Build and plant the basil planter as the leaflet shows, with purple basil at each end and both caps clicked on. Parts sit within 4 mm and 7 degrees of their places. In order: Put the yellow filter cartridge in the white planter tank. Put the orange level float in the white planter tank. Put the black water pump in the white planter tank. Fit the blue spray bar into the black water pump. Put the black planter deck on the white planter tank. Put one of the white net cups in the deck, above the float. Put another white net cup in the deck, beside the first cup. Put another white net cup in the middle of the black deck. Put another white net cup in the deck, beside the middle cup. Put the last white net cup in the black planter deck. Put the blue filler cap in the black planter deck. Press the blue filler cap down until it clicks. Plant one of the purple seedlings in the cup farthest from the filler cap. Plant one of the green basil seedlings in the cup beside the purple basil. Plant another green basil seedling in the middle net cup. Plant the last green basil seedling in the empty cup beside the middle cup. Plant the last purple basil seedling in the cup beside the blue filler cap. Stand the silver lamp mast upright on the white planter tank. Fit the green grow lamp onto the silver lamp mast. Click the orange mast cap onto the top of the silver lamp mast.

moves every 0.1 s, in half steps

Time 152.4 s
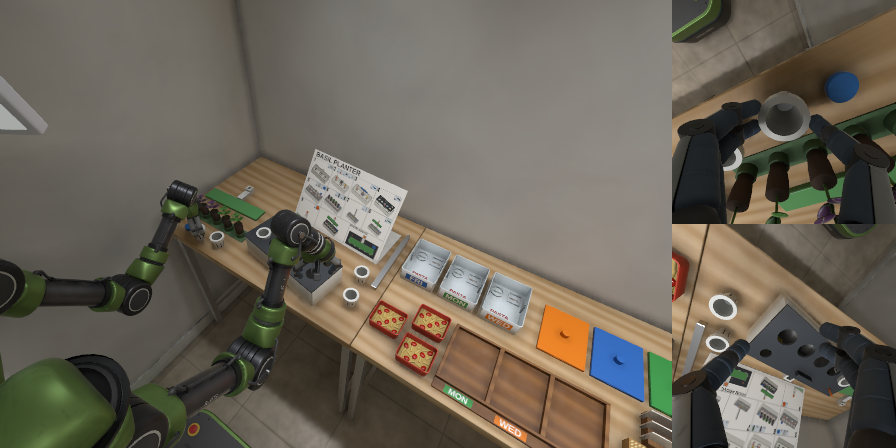C544 R490686395492598517401493490073t500454646i512545647m488544647e452694331 L371723472500600500455500589048t500534645i512469647m488469646e351703382

Lt500491498i500507499m500507499
Li500508499m500508499
L499494498
L499480498
L503460498500502500500
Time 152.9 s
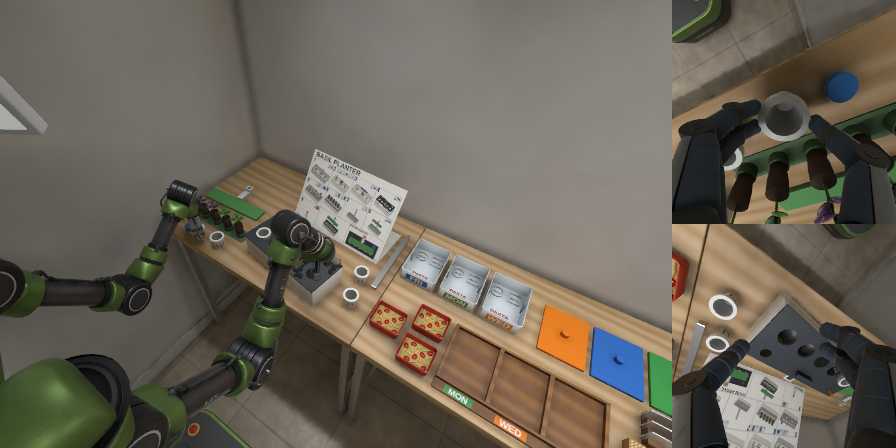C544 R490686395492598517401493490073t500454646i512545647m488544647e452694331 L371722472500600500455500589047t500533645i512469647m488469647e351703383

L515434493500508500500
L533414487500514500500
L560406480500518500500
L585406470500520500500
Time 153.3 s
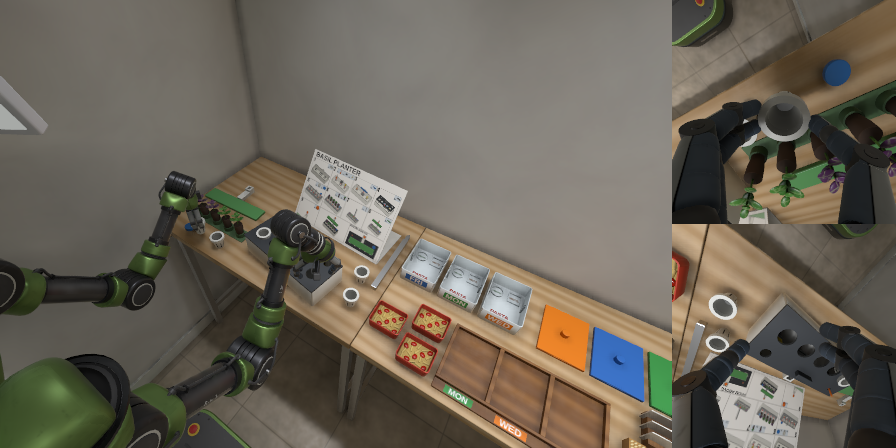C544 R490686395492598517401493490073t500454646i512545647m488544647e452694331 L375711471500600500460500592047t500533645i512469647m488470647e354700386

L608418463500522500500
L621430458499524498500
L629446455497524500500
L632456455497524500500
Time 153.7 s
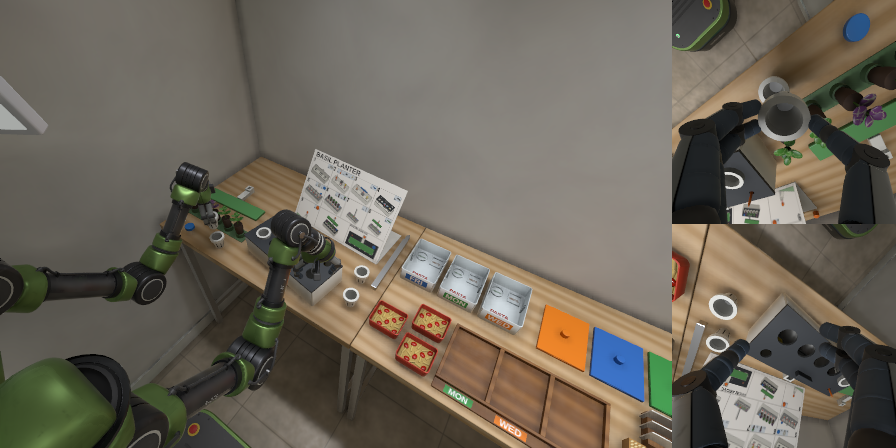C544 R490686395492598517401493490073t500454646i512545647m488544647e452694331 L393700465500600500472500596047t500533645i512469647m488470647e363695388

L635464453498522501500
L636470454500522500500
L638476453500524500500
L638482453499524498500
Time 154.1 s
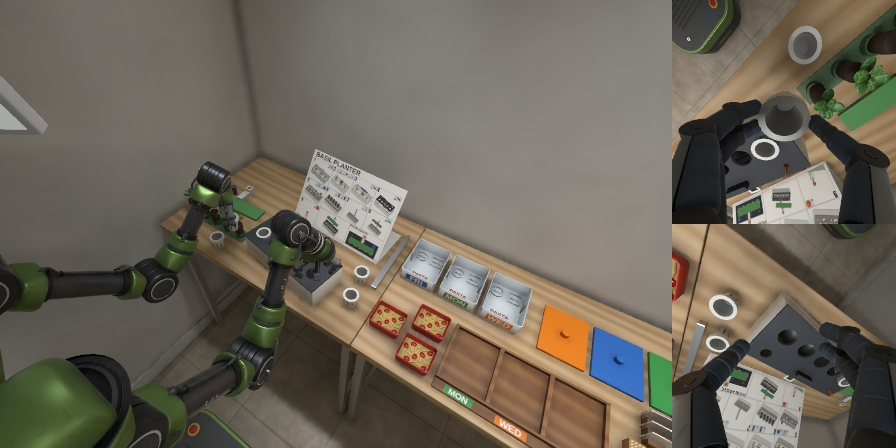C544 R490686395492598517401493490073t500454646i512545647m488544647e452694331 L414695458499600499484501599047t500533645i512469647m488470647e374691387

L639488452499524498500
L638492453499524498500
L636500454499522498500
L627506456500522497500
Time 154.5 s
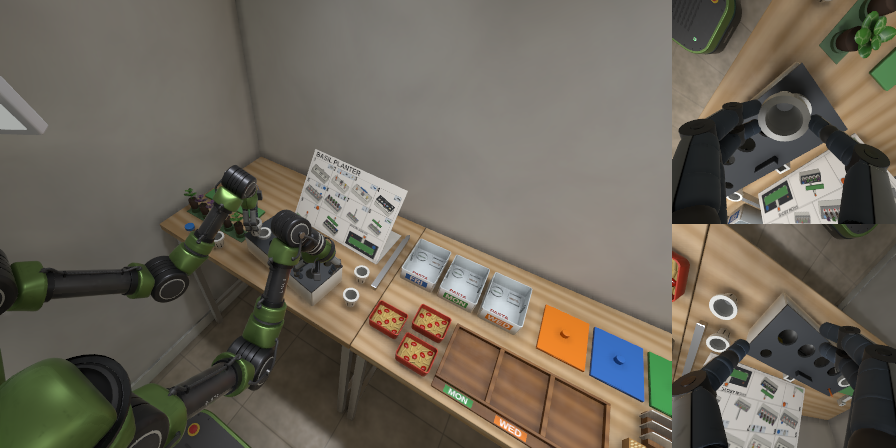C544 R490686395492598517401493490073t500454646i512545647m488544647e452694331 L436694451499600498497502600047t500533645i512469647m488470647e385685385

L602516465502518499500
L571524474
L538520484500506500500
hold
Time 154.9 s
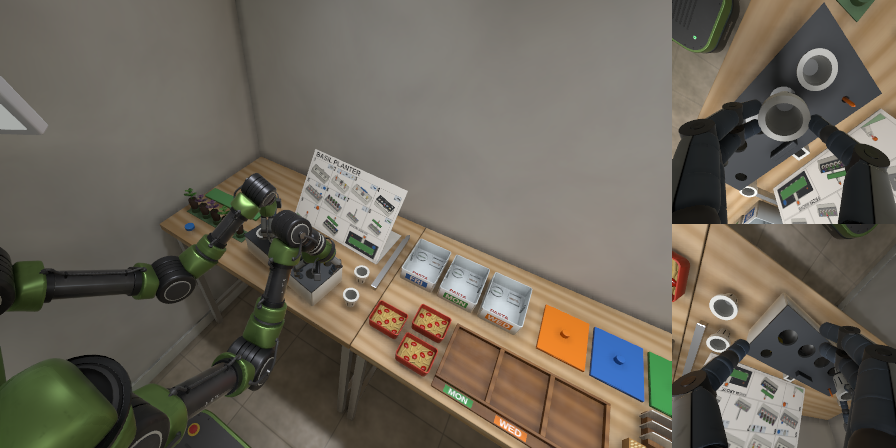C544 R490686394491598517401493490073t500454646i512545647m488544647e452694331 L450697447499600499505501600047t500533645i512469647m488470647e390682382

L503504498499502498500
L499500498
hold
hold
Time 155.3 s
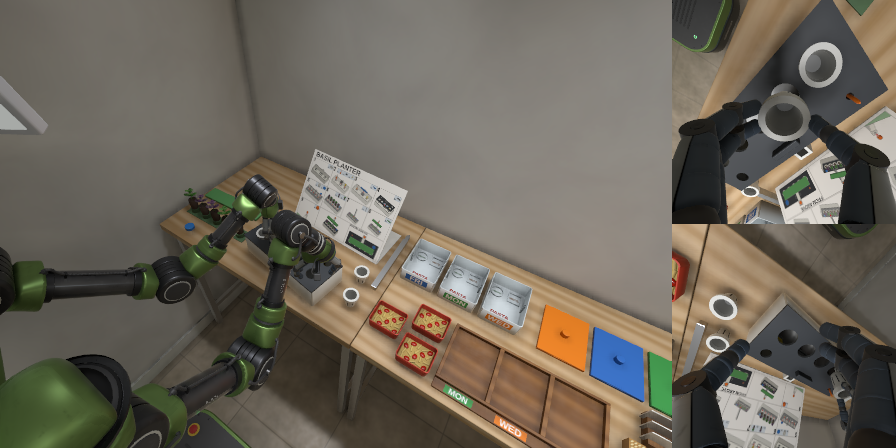C544 R490686394491598517401493490073t500454646i512545647m488544647e452694331 L451697446500600498506502600047t500533645i512469647m488470647e390682382

hold
hold
L497498500
L496498501
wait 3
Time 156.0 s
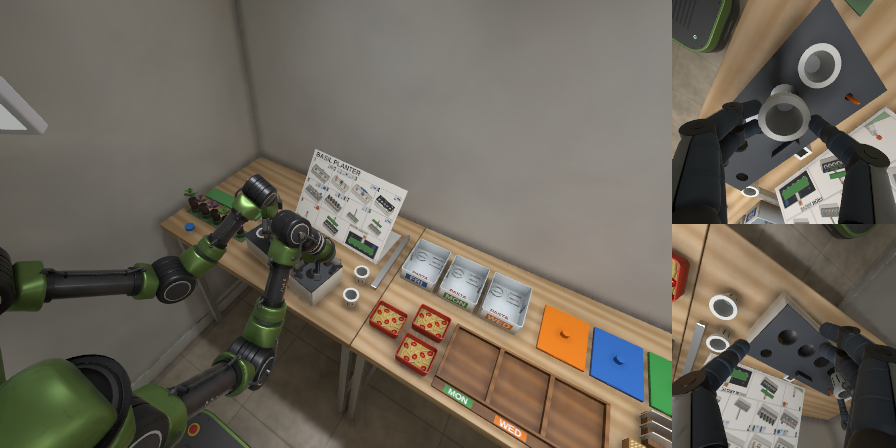C544 R490686395491598517401493490073t500454646i512545647m488544647e452694331 L450697447500600498506502600047t500533645i512469647m488470647e390682382

hold
L498508497
L498516497
L498520497
L499520498502500499500
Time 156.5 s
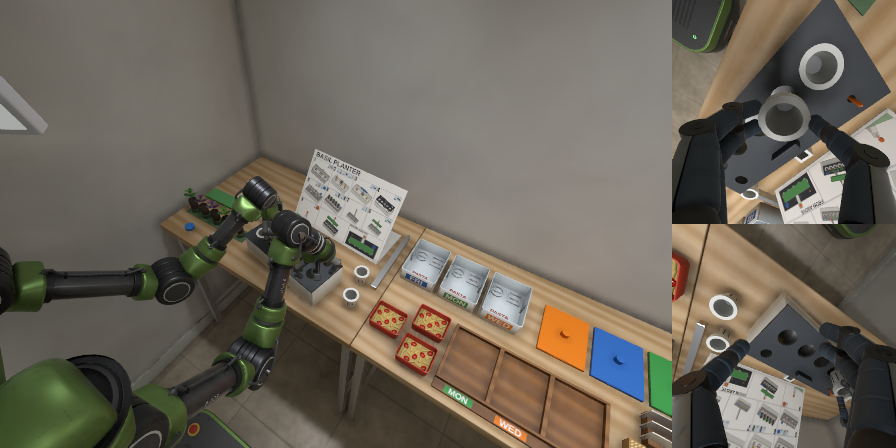C544 R490686394491598517401493490073t500454646i512545647m488544647e452694331 L450699446500600498506502600047t500533645i512469647m488470647e390683381

L499520498
L499524498
L498536497
L498546497
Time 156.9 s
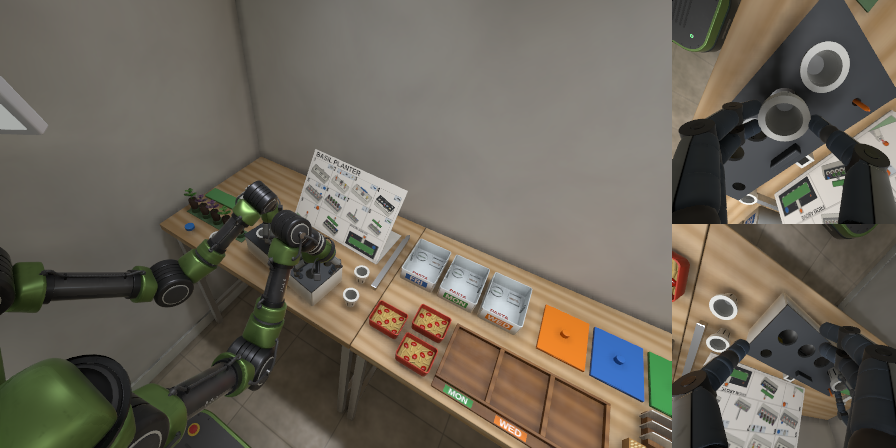C544 R490686394491598517401493490073t500454646i512545647m488544647e452694331 L450703446500600499506501600047t500533645i512469647m488470647e388685380

L499548498
L499542498
L499530498
hold
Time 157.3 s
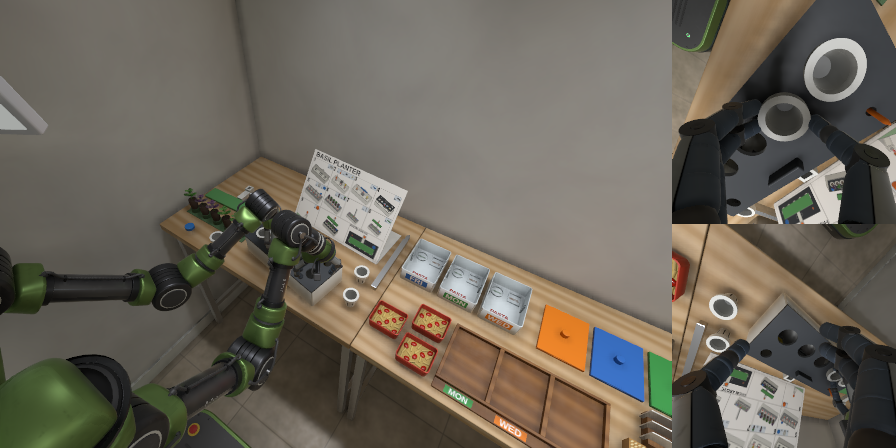C544 R490686395491598517401493490073t500454646i512545647m488544647e452694331 L450711446500600499506501600047t500533645i512469647m488470647e387687379

hold
hold
hold
Lt500494500i500506499m500506499
L497504500500502500500t500498500i500502500m500502500
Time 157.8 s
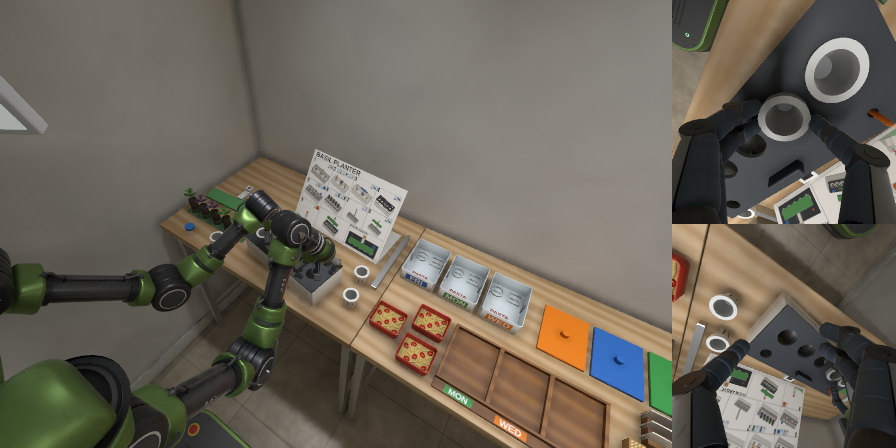C544 R490686394491598517401493490073t500454646i512545647m488544647e452694331 L451711446500600499506501600047t500534645i512469647m488470647e387687379

Lt500501500i500499500m500499500
R499500498 L497502500t500502500i500498500m500498500
R509506496 L497488500t500503500i500496500m500496500
R521516491 L494474499498498501500t500504500i500495500m500495500
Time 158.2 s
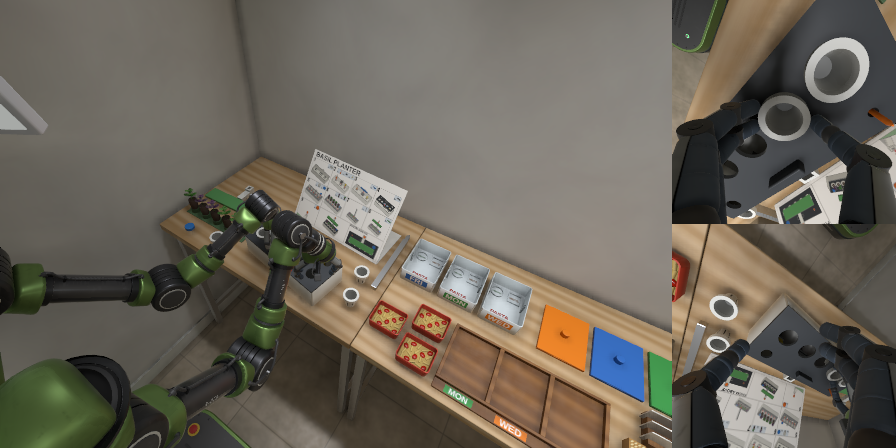C544 R491687394492598517401493490073t500454646i512545647m488544647e452694331 L450711446500600499506501600052t500536645i512467647m488467647e387687379

R542530486 L476456505500494500500t500513500i500486500m500486500
R555544480 L453446511500488500500t500515500i500484500m500483500
R567552476 L419450519500484500500t500512500
R570554477 L393460524500482500500m500493500
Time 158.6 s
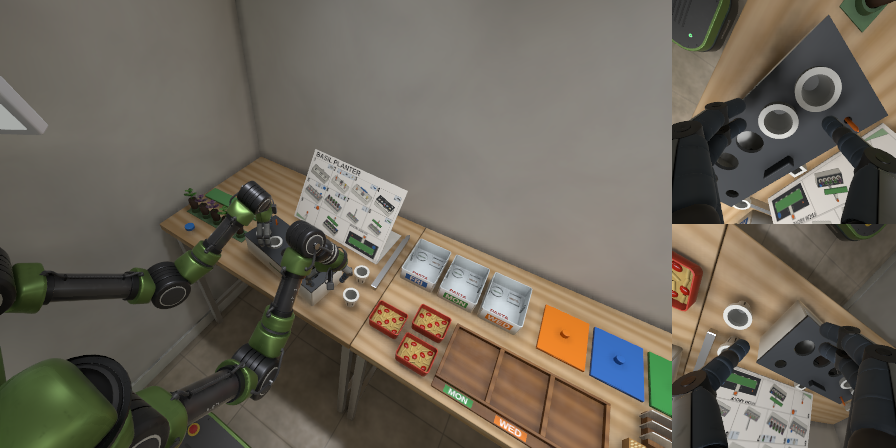C544 R500694392491598517401493490073t500454646i512545647m488544647e454696327 L443703449500600499500501600082t500550645i512452647m488451647e386687381

R563546480 L375474530500480500500
R548536484 L367484533500480500500
R527522489 L365492535500478500500
L364498533501478502500
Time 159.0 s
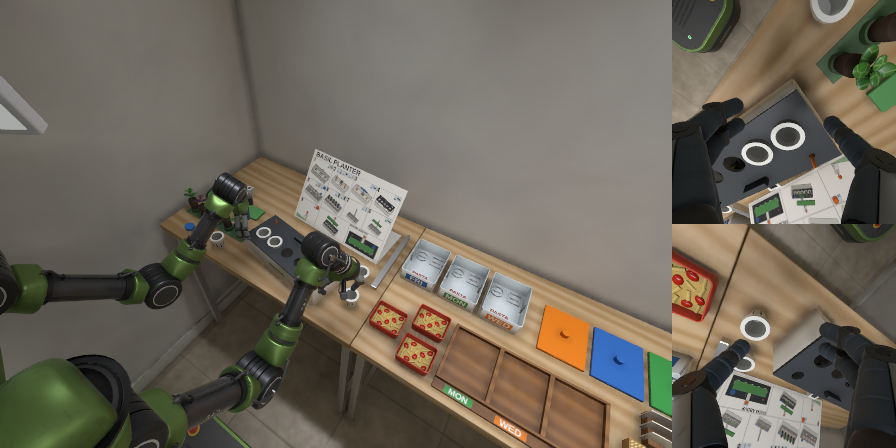C544 R507699389491598517401493490073t500454646i512545647m488544647e457698323 L422701454501600499489501599084t500551645i512450647m488450647e377692383

L364504533501480502500
L366512532500480503500
L373520531500480503500
L383530528501480502500
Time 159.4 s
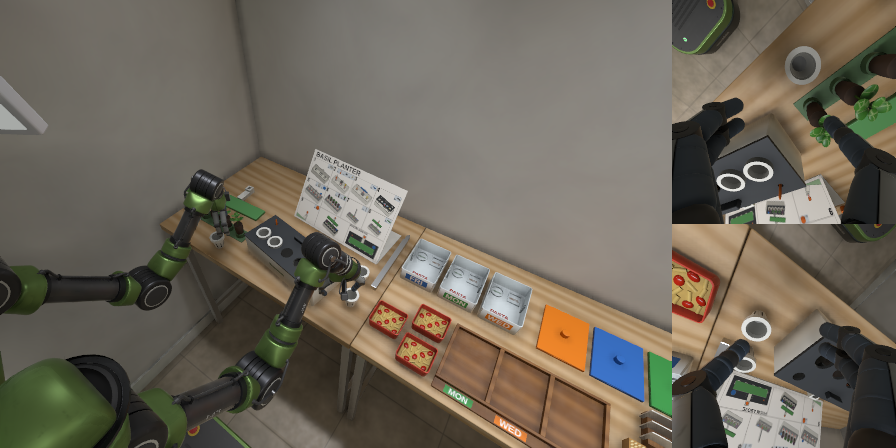C544 R507700389491598517401493490073t500454646i512545647m488544647e457698322 L402703460500600499478501598084t500551645i512450647m488450647e367696384

L409536522500484500500
L437538516500488500500
L463528508
L484516502501496502500
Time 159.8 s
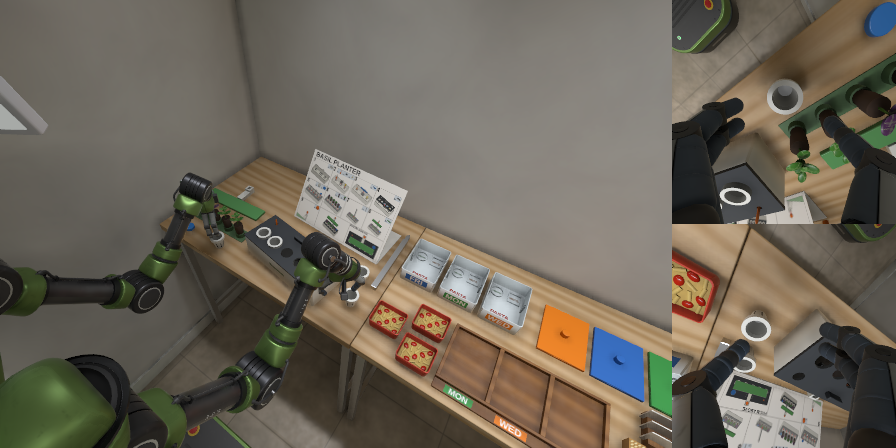C544 R507700389492598517401493490073t500454646i512545647m488544647e457698322 L392708462500600499472501596084t500551645i512450647m488450647e361700383

hold
hold
hold
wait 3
R497498500
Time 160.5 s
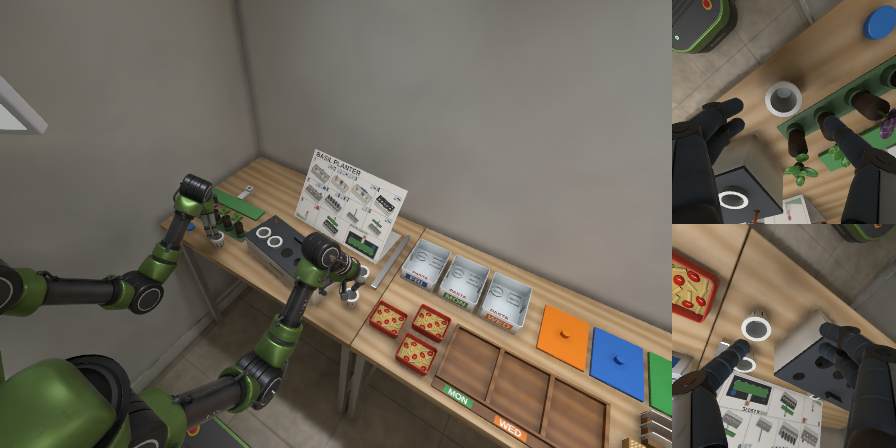C544 R507700389492598517401493490073t500454646i512545647m488544647e457698322 L392709462500600500471500596084t500551645i512450647m488450647e360700383

hold
hold
hold
L499518498t500495500i500504500m500503500
L498538497i500505500m500504500
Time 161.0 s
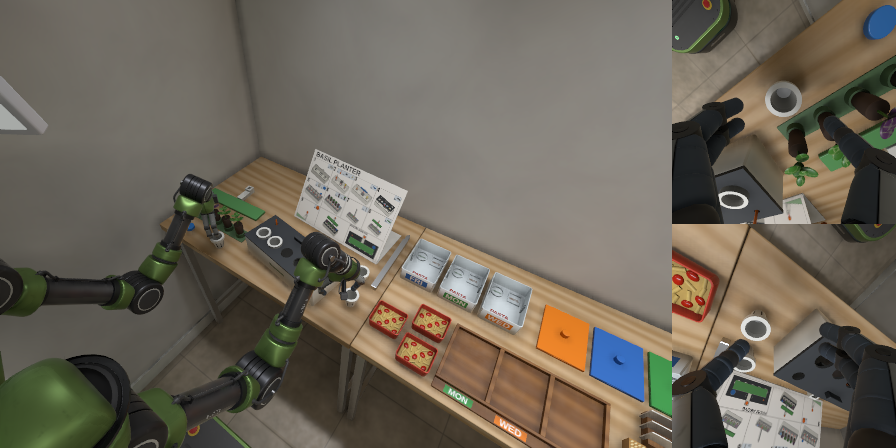C544 R507700389492598517401493490073t500454646i512545647m488544647e457698322 L392709462500600500471500596083t500551645i512451647m488451647e360700383

L498558497t500495500
L498566497t500495500i500505500m500504500
L499560498t500495500i500505500m500504500
L499550498t500495500i500505500m500504500
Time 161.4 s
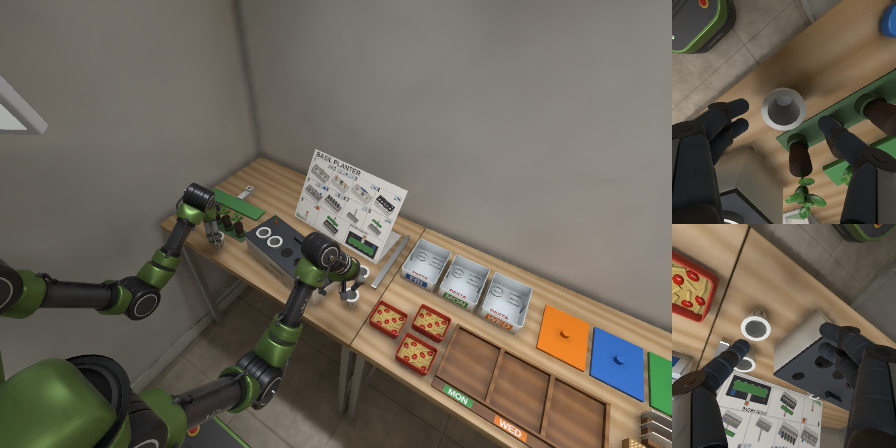C544 R507700389492598517401493490073t500454646i512545647m488544647e457698322 L391719462500600500471500596071t500544645i512457647m488455647e358703379

L499532498t500495500i500505500m500505500
Lt500495500i500505500m500505500
Lt500495500i500505500m500505500
Lt500495500i500505500m500505500
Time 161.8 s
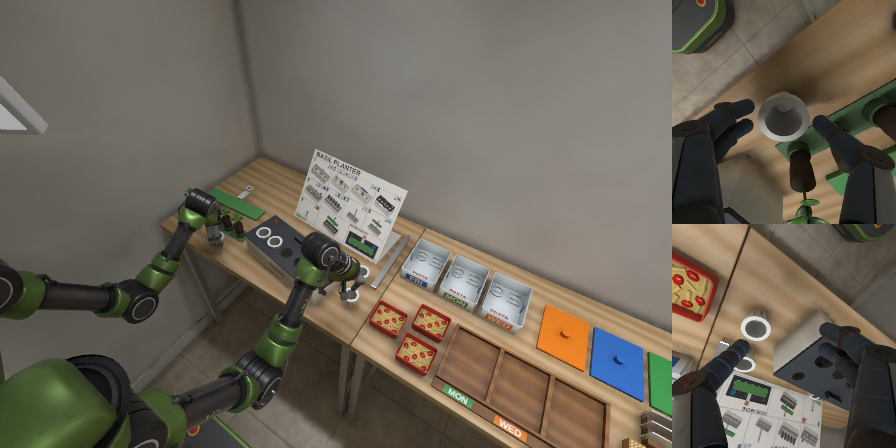C544 R507700389492598517401493490073t500454646i512545647m488544647e457698322 L391723462500600500471500596060t500539645i512462647m488460647e357704378

Lt500495500i500505500m500505500
Lt500495500i500505500m500505500
Lt500495500i500505500m500505500
Lt500495500i500505500m500505500
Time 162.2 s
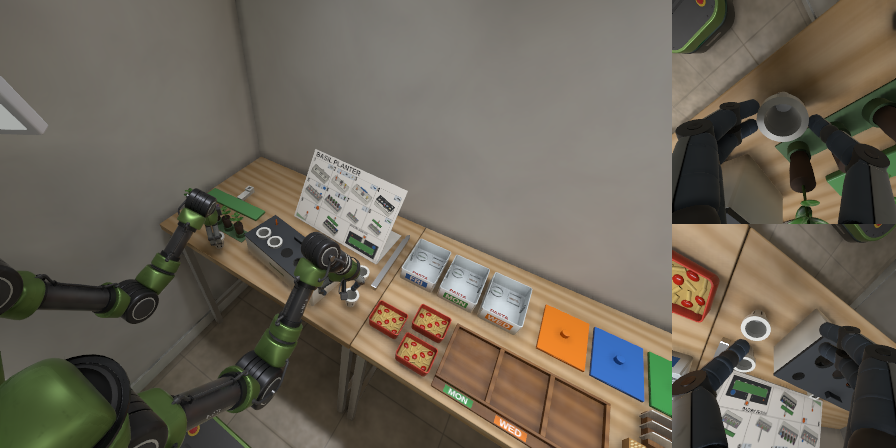C544 R507700389492598517401493490073t500454646i512545647m488544647e457698322 L391723462500600500471500596049t500533645i512467647m488466647e357704378

Lt500501500i500500499m500506500
Lt500498500i500502500m500502500
Lt500494499i500504499m500503499
Lt500490498i500507499m500505499
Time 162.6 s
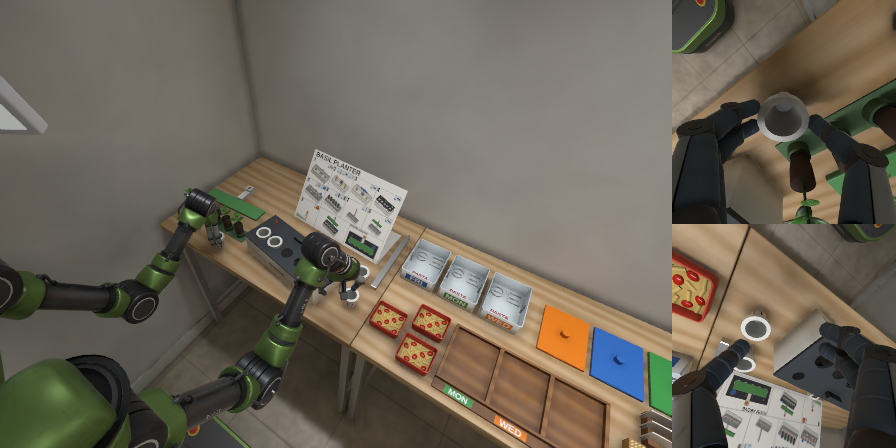C544 R507700389492598517401493490073t500454646i512545647m488544647e457698322 L391723462500600500471500596048t500533646i512468647m488467647e357704378

Lt500490498m500506499
Lt500490498i500508499m500507499
L500496497t500491498m500508498
L500482497
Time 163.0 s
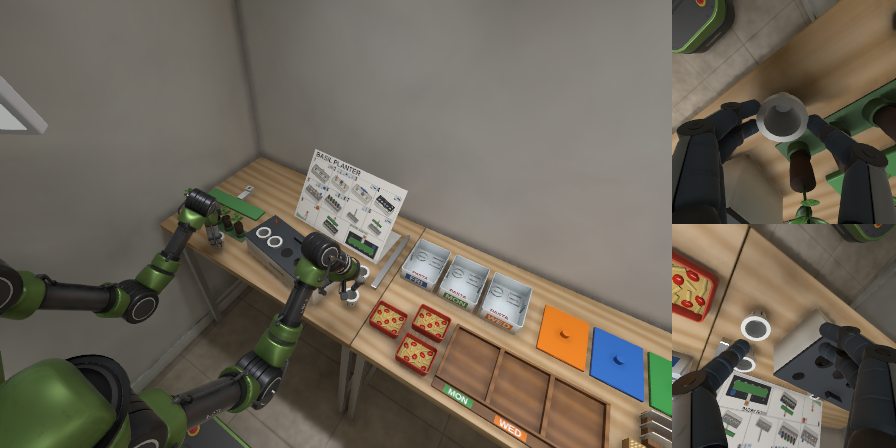C544 R507700389492598517401493490073t500454646i512545647m488544647e457698322 L391723462500600500471500596047t500532645i512468647m488468647e357704378

L500462497
L506436495502504499500
L518414491502508499500
L542400483500512500500
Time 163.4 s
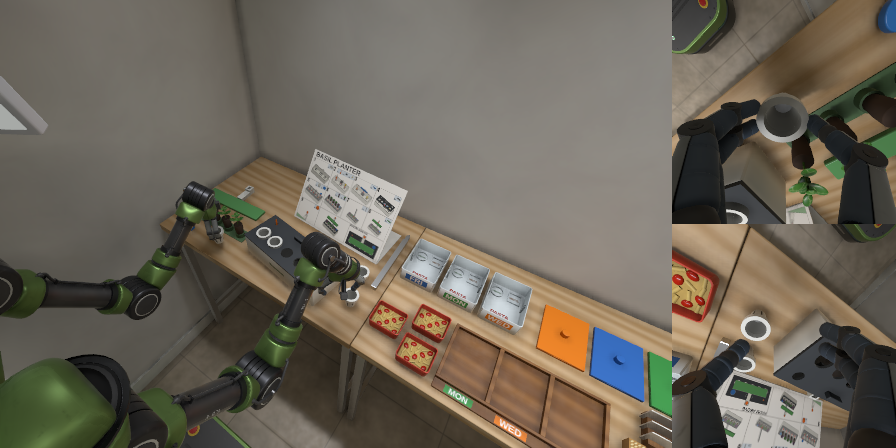C544 R507700389492598517401493490073t500454646i512545647m488544647e457698322 L393713462500600500474500596047t500532645i512468647m488468647e359702380

L563394474500514500500
L586404465500516500500
L601416458499516498500
L613430454499516498500
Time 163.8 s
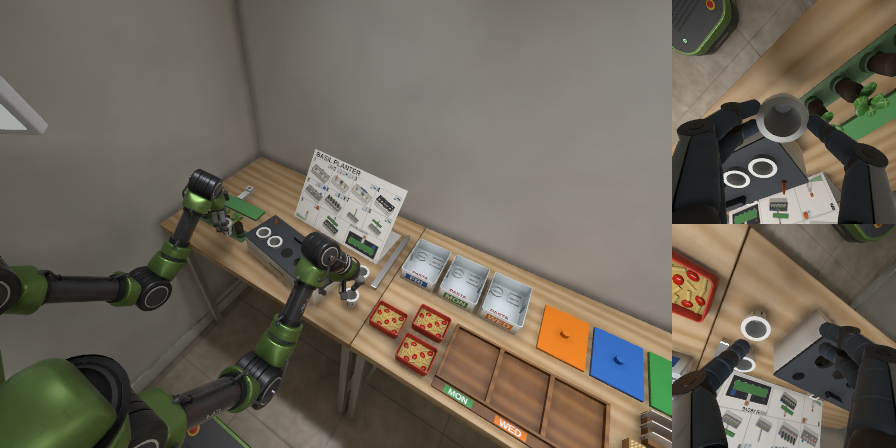C544 R507700389492598517401493490073t500454646i512545647m488544647e457698322 L407699457500600500482500598047t500532645i512468647m488468647e367696384

L619442452500516500500
L624454451500516500500
L628464450500516500500
L630474449499516498500
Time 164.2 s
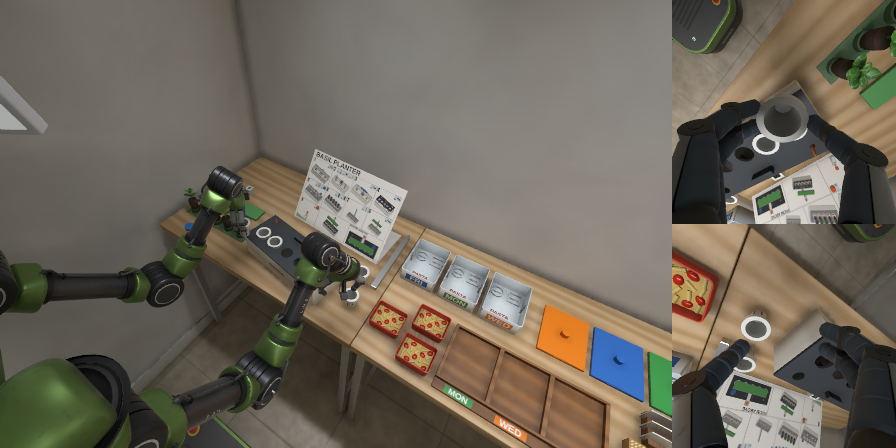C544 R507700389492598517401493490073t500454646i512545647m488544647e457698322 L426692449500600500490500600047t500532645i512468647m488468647e379690384

R499498498 L630482449499516498500
L630490449500516500500
L630498449500514500500
L625510450500514500500
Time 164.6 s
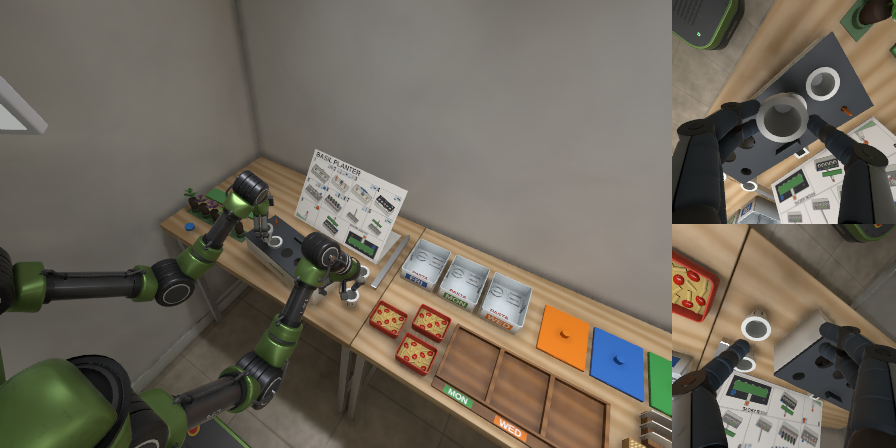C544 R507700389492598517401493490073t500454646i512545647m488544647e457698322 L447690441499600500499500600047t500532645i512468647m488468647e390684381

L616522454500514497500
L588532463500512497500
L556538475
L527530487
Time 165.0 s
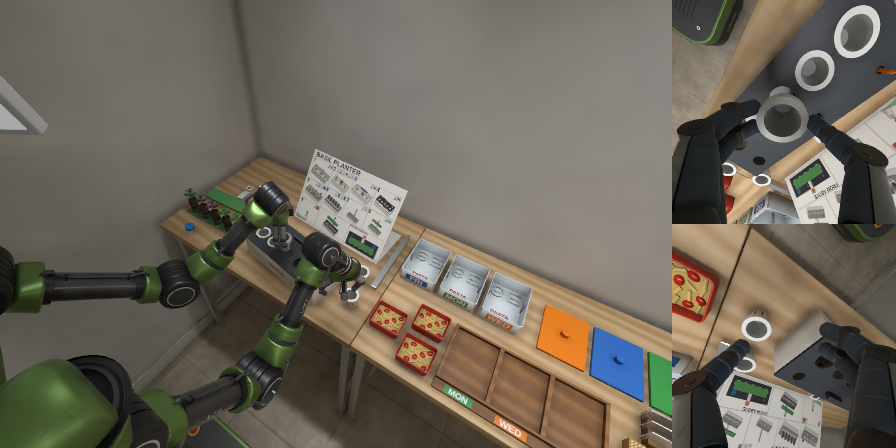C544 R507700389491598517401493490073t500454646i512545647m488544647e457698322 L461695436500600500505500600047t500532645i512468647m488468647e396680377

R497498500
L502506499500502500500
hold
hold
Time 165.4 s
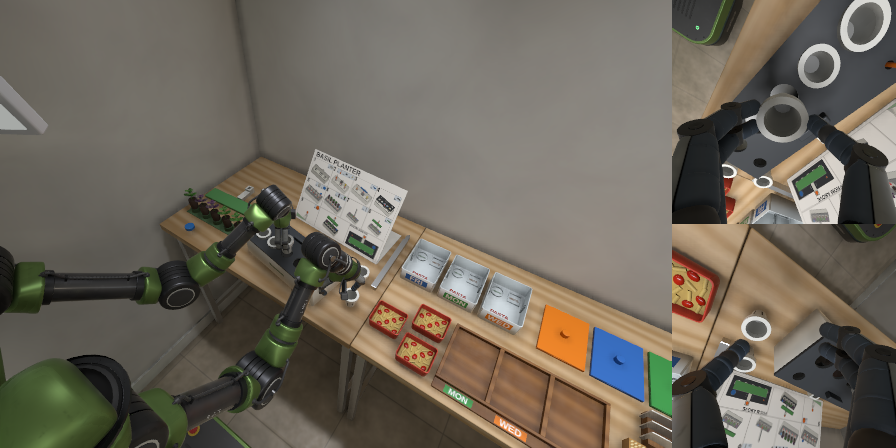C544 R507700389491598517401493490073t500454646i512545647m488544647e457698322 L462697436500600500506500600047t500532645i512468647m488468647e396680376

hold
L496508501
L494516502500500503500
L494522502
L496522501500500503500
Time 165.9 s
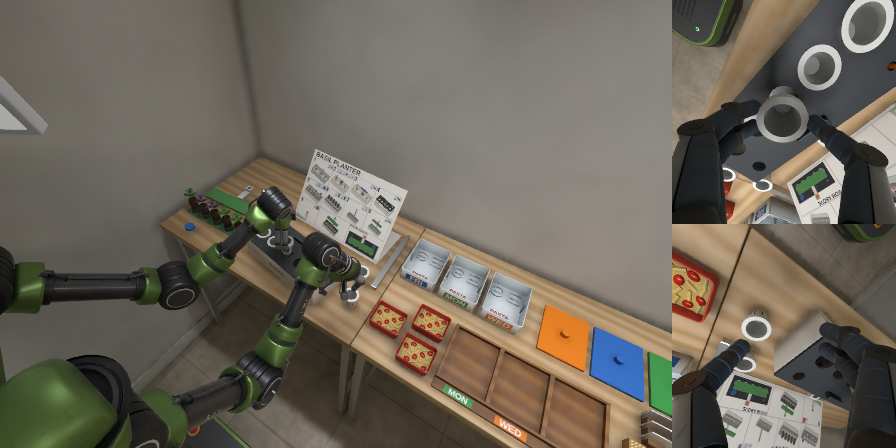C544 R507700389491598517401493490073t500454646i512545647m488544647e457698322 L462699436499600499506501600047t500532645i512468647m488468647e396681376

L497522500
L497524500
L499534498
L496546498
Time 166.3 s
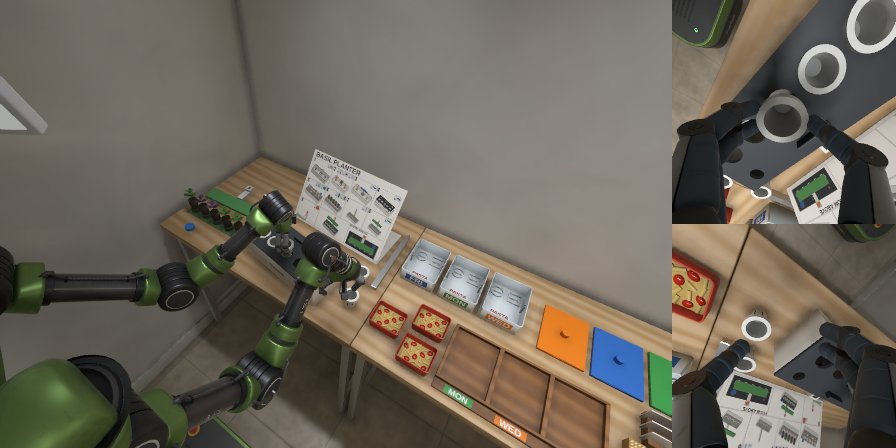C544 R507700389491598517401493490073t500454646i512545647m488544647e457698322 L462703436498600499506501600047t500532645i512468647m488468647e395682376

L496550498
L497544500
L499528498
hold
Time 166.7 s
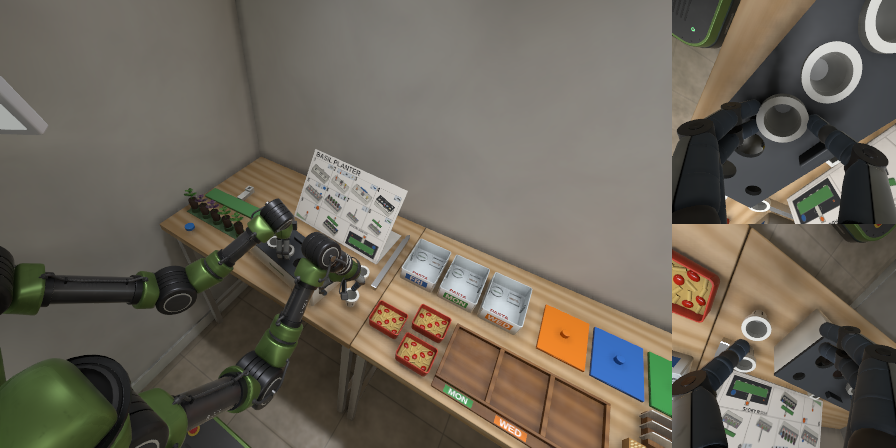C544 R507700389491598517401493490073t500454646i512545647m488544647e457698322 L462710436498600499506501600047t500532645i512468647m488468647e393684375

hold
hold
Rt500496500i500505500m500505500 Lt500493499i500506499m500505500
Rt500495500m500506500 L497502500498502501500t500498500i500502500m500502500
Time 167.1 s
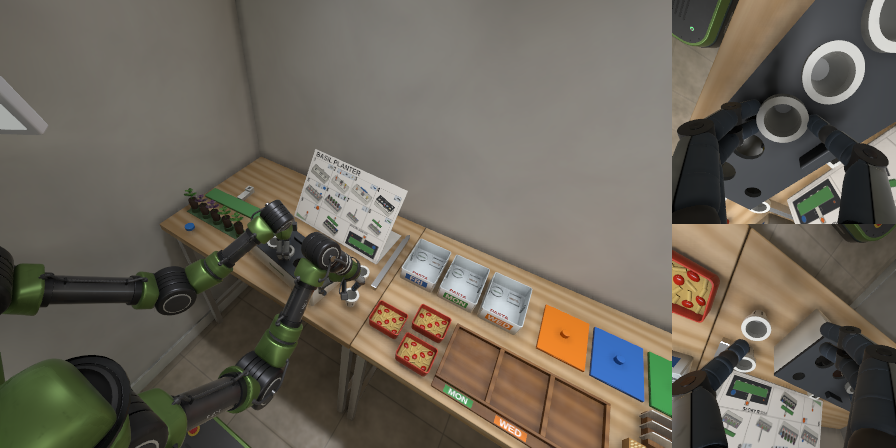C544 R507700389491598517401493490077t500453646i512547647m488546647e457698322 L462711436498600500506501600047t500532645i512468647m488468646e393684375

Ri500505500m500505500 Lt500501500i500499500m500499500
R500498503 Lt500502500i500498500m500498500
R508502514499496498500 L496490498500500500500t500504500i500497500m500497500
R517506532495490496500 L494474499502498499500t500505500i500496500m500496500
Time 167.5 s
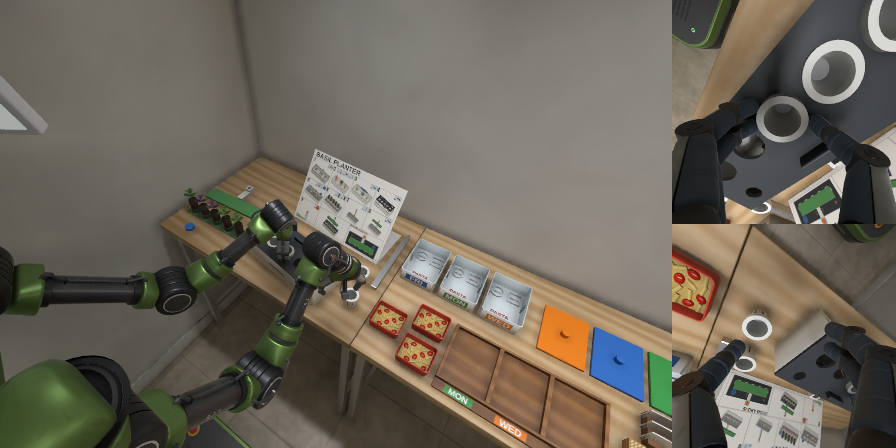C544 R508700390492598517401493489083t500450646i512550647m488550647e457698323 L462710436498600499506501600052t500535645i512465647m488465647e393684375

R534512557492480493500 L477460503504494495500t500505500i500496500m500495500
R546516580490474493500 L456450508506492488500m500497500
R558522599487468490500 L423456514510488480500
R564524610486466488500 L397462520511486474500
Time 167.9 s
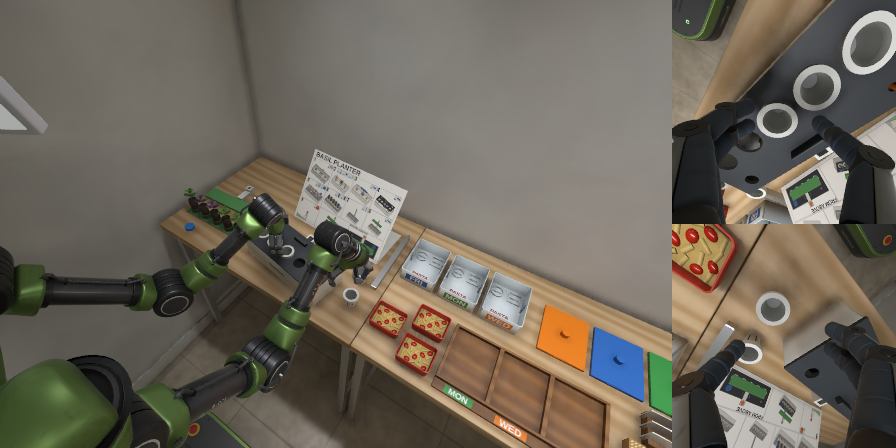C544 R516703403493599509403496476083t500450646i512550647m488550647e461691329 L455704438505600503502497600059t500539645i512462647m488462647e390687375

R565524612487464487500 L379474522514484472500
R561522607489466488500 L371480525514484472500
R552520588492470489500 L374486523515484473500
R539514568493478490500 L382490520516484475500
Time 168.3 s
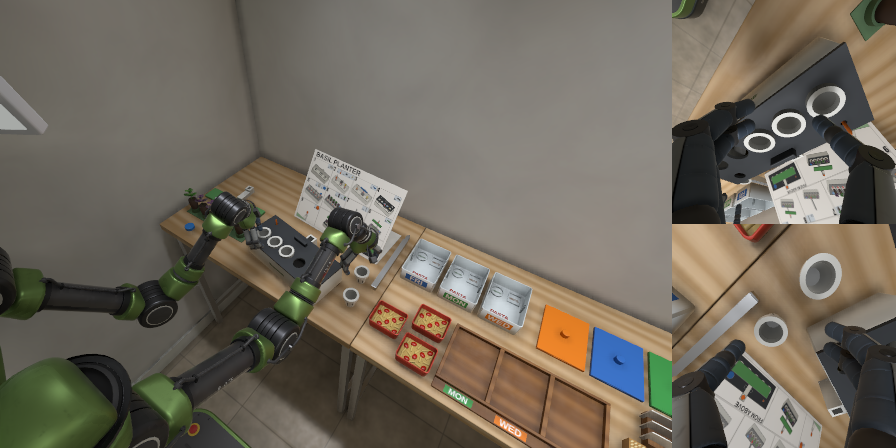C544 R526707419498600501409499459083t500450646i512550647m488550647e466678340 L436701442520597512492490599060t500539645i512462647m488462647e376698373

R523508540497486492500 L402494517514486479500
L424496513511490484500
R504500505 L452496506506494491500
L474498502
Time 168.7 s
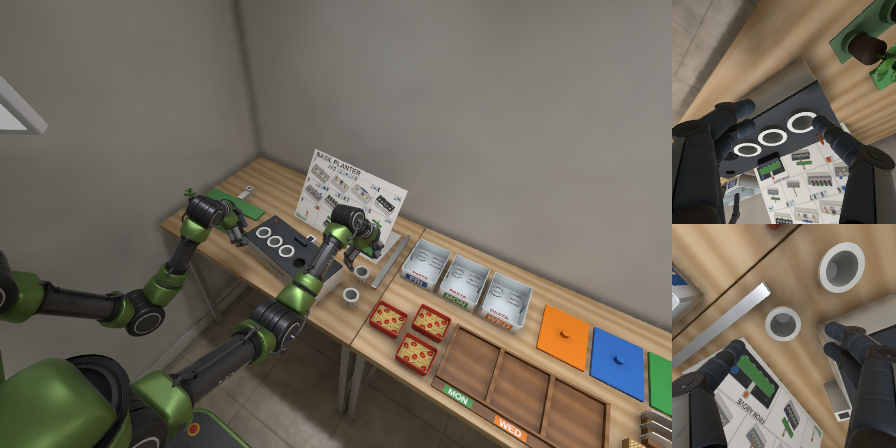C544 R528708423500600500411500455083t500450646i512550647m488550647e467672343 L425700444528594518485485598060t500539645i512462647m488462647e366705369

hold
hold
hold
L499498498
R499502498t500503500i500496500m500496500
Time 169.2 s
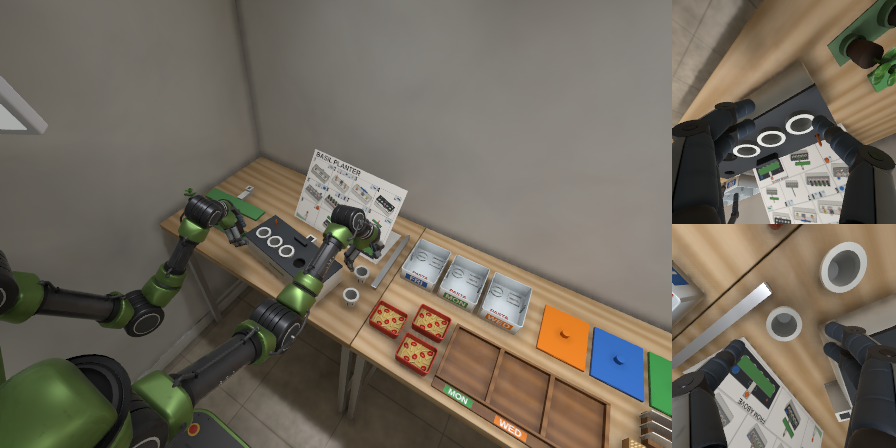C544 R528708423500600500411500455083t500450646i512550647m488550647e467673343 L424700445528594518485485598060t500539645i512462647m488462647e365705369

R498518501t500504500m500495500
R497540502t500504500i500496500
R497560502t500504500i500496500m500495500
R498570501500498500500t500504500i500495500m500495500
